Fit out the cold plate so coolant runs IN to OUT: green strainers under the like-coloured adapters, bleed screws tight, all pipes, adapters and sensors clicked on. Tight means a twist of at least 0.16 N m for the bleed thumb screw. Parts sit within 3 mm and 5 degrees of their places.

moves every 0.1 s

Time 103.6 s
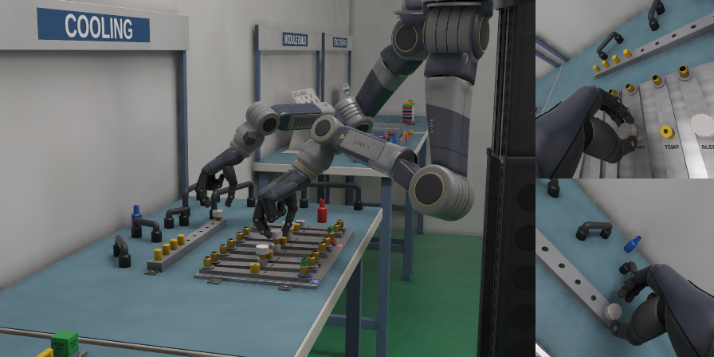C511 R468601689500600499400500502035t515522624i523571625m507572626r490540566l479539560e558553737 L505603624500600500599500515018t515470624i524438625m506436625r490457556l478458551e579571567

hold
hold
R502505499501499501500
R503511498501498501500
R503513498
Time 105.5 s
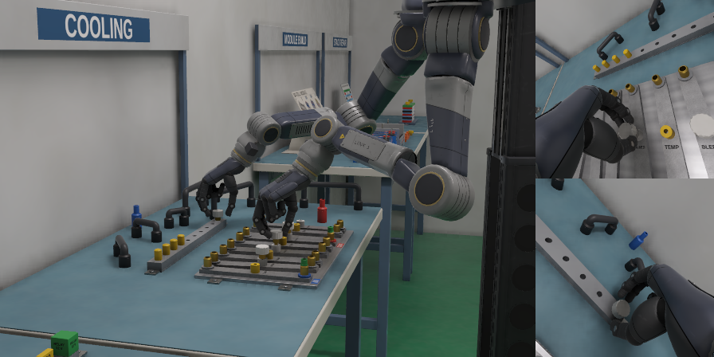C511 R469607689499600500400499500033t515523624i523570625m507571626r490540566l479539560e559555736 L505603624500600500599500515018t515470624i524438625m506436625r490457556l478458551e579571567

Rt500505500i500496500m500494500
Rt500505500i500496500m500494500
Rt500504500i500496500m500494500
Rt500499500i500496500m500499499
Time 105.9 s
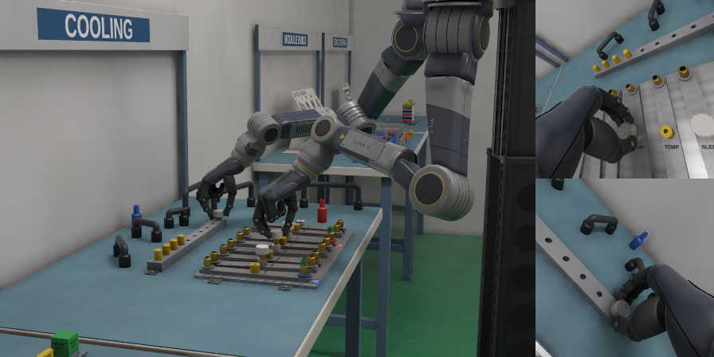C511 R469607689499600500400499500022t515528625i523565625m507564626r490540566l479539560e559555736 L505603624500600500599500515018t515470624i524438625m506436625r490457556l478458551e579571567

Rt500499500i500496500
Ri500498500
Rt501511497i500498499m499494498l500500499
Rt501519495i499495498m499491497r500500497l500500497
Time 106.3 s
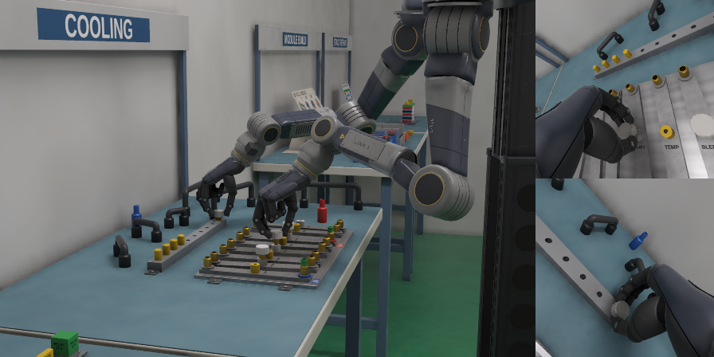C511 R469607689499600500400499500021t515527625i524563625m506564625r490540566l479539560e559555736 L505603624500600500599500515018t515470624i524438625m506436625r490457556l478458551e579571567

R501496499t501516496l501500497
R501490499t501516495i499493498m500491497r500500497e496495503
R506485498501498500500r500500497l501501497e498494507 Lt499479493m500512495
R514482497501495500500
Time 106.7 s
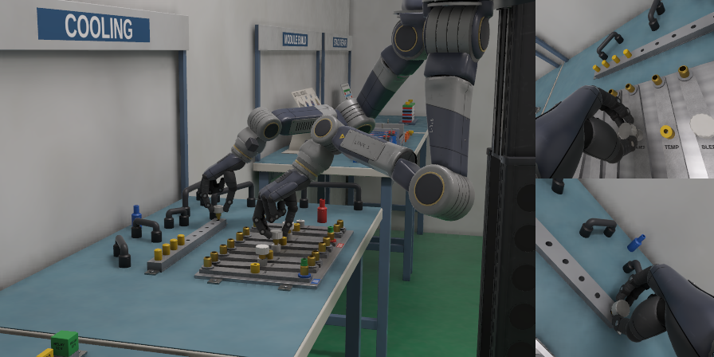C511 R469603689499600501400499499019t516529624i524563625m506563625r490540562l479539556e559554737 L505603624500600500599500515018t515470624i524438625m506436625r490457556l478458551e579571567

R526482494500492500500r500500497l500500498
R539484492500489500500r500501497l500500498
R549488490500486500500t501516495i499492497m499490496l500500498e531503514
R551491489500486499500t501519494i498491497m499489495r500501497l500501498e533500515
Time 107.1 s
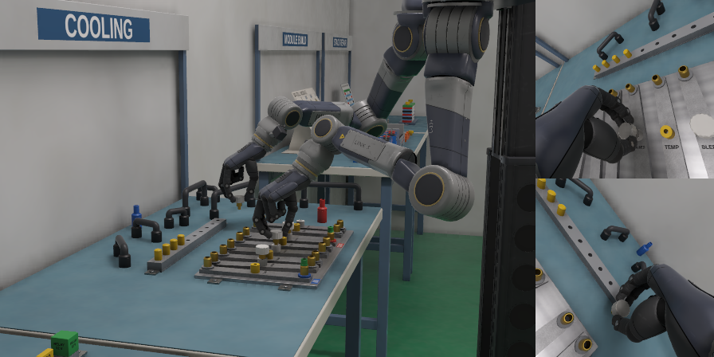C511 R485597686498600501401499483019t516529624i524563625m506563625r490541559l479540553e570555743 L505603624500600500599500515018t515470624i524438625m506436625r490457556l478458551e579571567

R552495489500486499500t501521493i498490497m499488495e533499513
R552498489500486499500t501522493m500488495r500501498l500501499e533496514
R551502489500486499500l500501499e531493515
R550506489500486499500r500501499l500501499e529489515
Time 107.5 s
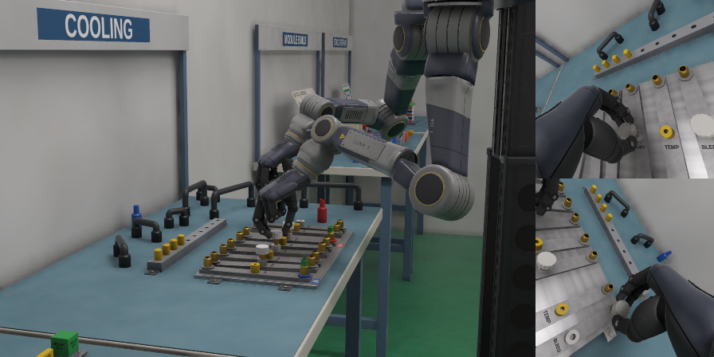C511 R507596681499600500407499463018t515529624i523563625m506562625r490542556l478541551e585554749 L505603624500600500599500515018t515470624i524438625m506436625r490457556l478458551e579571567

R542510491501488499500
R528512495501491499500
R516511497500485499500
R507506499500471499500
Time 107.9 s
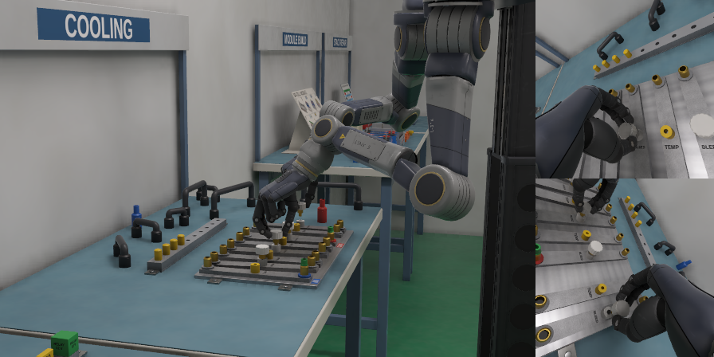C511 R520600679499600501416500446018t515529624i524563625m506563625r490542556l478541551e591548754 L505603624500600500599500515018t515470624i524438625m506436625r490457556l478458551e579571567

R502502500500462499500
R499499500500463500500
R499498499500467500500
R499498499500469500500e461463499
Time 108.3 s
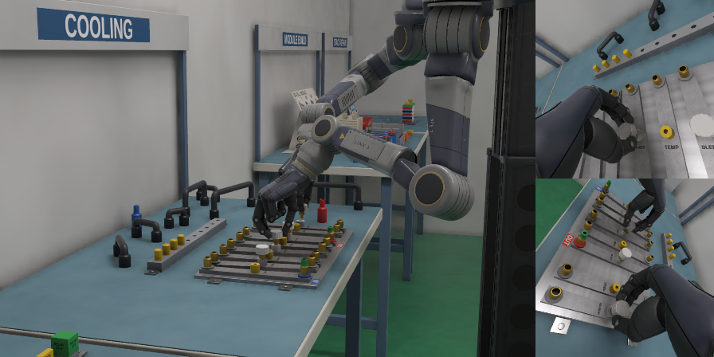C511 R521601679500600501456501410018t515529624i524563625m506563625r490542556l478541551e568522764 L505603624500600500599500515018t515470624i524438625m506436625r490457556l478458551e579571567

R499498499500467500500e481496494
R500499499499462500500
R502499498499458499500
R501498498500454499500
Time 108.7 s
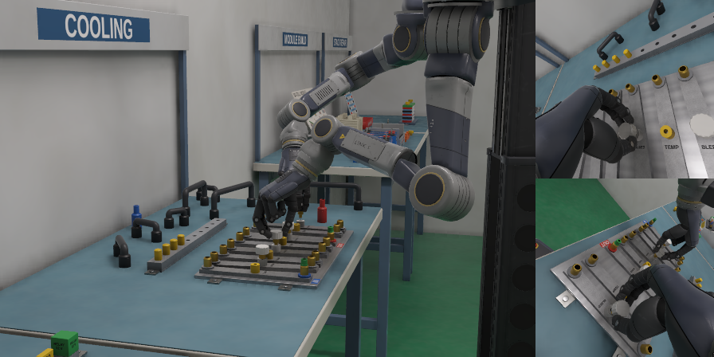C511 R520601679499600501510501401018t515529624i524563625m506563625r490542556l478541551e560523760 L505603624500600500599500515018t515470624i524438625m506436625r490457556l478458551e579571567

R501499498500449500500
R501499499500446500500e456498469
R501499499500449499500
R500499499500467500500
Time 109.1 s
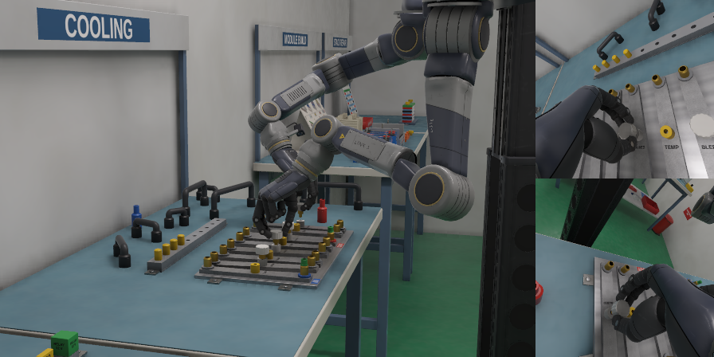C511 R520601679500600500577500436018t515529624i524563625m506563625r490542556l478541551e543523748 L505603624500600500599500515018t515470624i524438625m506436625r490457556l478458551e579571567

R501500499501488500500
R502500501501498500500
hold
hold
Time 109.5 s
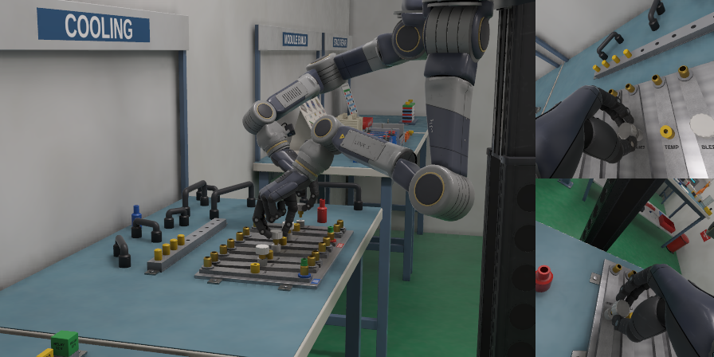C511 R520601679500600500584501445018t515529624i524563625m506563625r490542556l478541551e540523745 L505603624500600500599500515018t515470624i524438625m506436625r490457556l478458551e579571567

R500500498
R500501498500501500500
R500502498499501500500
R501503499e499499499
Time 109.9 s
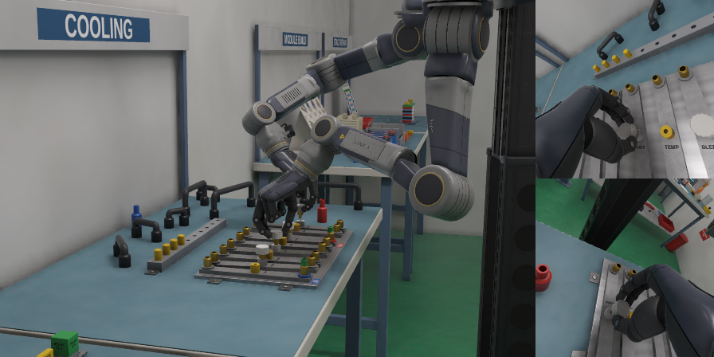C511 R520601679500600500583500445018t515529624i524563625m506563625r490542556l478541551e540524745 L505603624500600500599500515018t515470624i524438625m506436625r490457556l478458551e579571567

R501504499
R501505500
hold
R501502500
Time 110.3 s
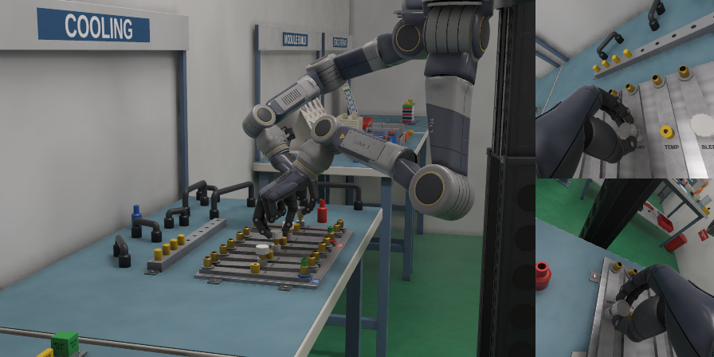C511 R520603678500600499583500445018t515529624i524563625m506563625r490542556l478541551e540524745 L505603624500600500599500515018t515470624i524438625m506436625r490457556l478458551e579571567

hold
hold
R501500500501523500500t501521493m499486494r500501500 L501500498499524499500
R501500501501546500500t501523492i498489496e537506531 L501500498499547499500t500477492i499511496m499513495
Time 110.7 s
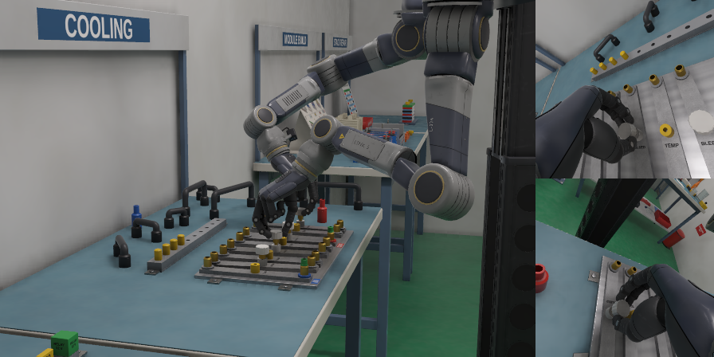C511 R520603678500600500581500441018t515530624i524563625m506563625r490542556l478541551e543525747 L505603624500600500599500510018t515470624i524439625m506436625r490457556l478458551e578569562

R501499500500553500500i498488496m500485493 L502500497500552500500m499513495
R501499500500551500500m500485493e542501528 L502500498501551500500
R500499500500546501500t503524492 L502500498501547499500
R500500501500542501500e527491517 L501500498500542499500
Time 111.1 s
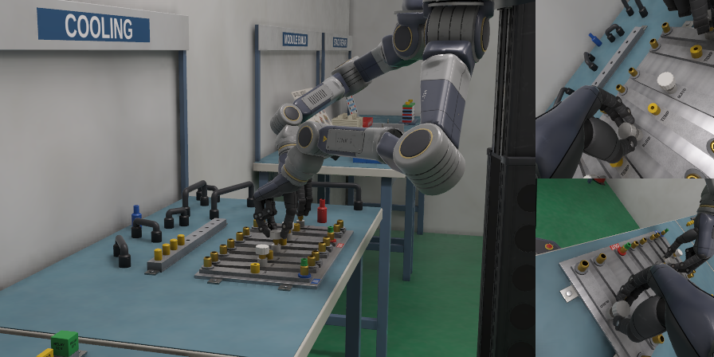C511 R520603678500600501510501401018t514529624i523562625m506563625r490543556l478541551e560526759 L505603624501600499573499432017t515470624i525440625m506435625r490457556l478458551e564549539

R501500501500540501500 L501500498500538500500
R501500501500537500500e524503509 L500499498501536500500
R501500501499535500500e533523503 L499499498501535500500e473475502
R502500500500534500500 L499499499500535500500
